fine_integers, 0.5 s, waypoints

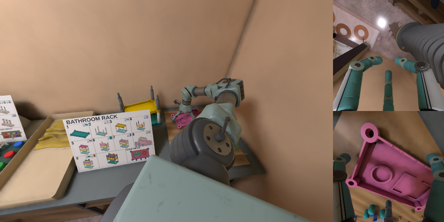R 176 -703 30, 0 0 -100, -71 -70 0, 142, tips 0 -93 140, 81 46 140, -80 47 140. L 299 323 361, 0 0 -100, 0 -100 0, 34, tips 0 25 146, 21 -12 147, -21 -13 147. Base. Head -67 43. Camera 56 -78 680, 29 -68 -68, -92 -39 0
17573,-70342,3039,28986,-12065,0,14210,0,-9278,13981,8061,4623,13986,-8040,4656,14028,29922,32349,36113,31413,17,-34,3386,0,2515,14647,2143,-1249,14674,-2146,-1250,14674,0,0,0,-11656,7446

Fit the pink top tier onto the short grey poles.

17517,-70373,2441,28987,-12068,27,14210,0,-8879,14281,7661,4423,14286,-7540,4356,14427,29914,32370,36108,31404,19,-18,3383,0,2466,14657,2179,-1223,14708,-2180,-1224,14709,-17,9,1,-11653,7446
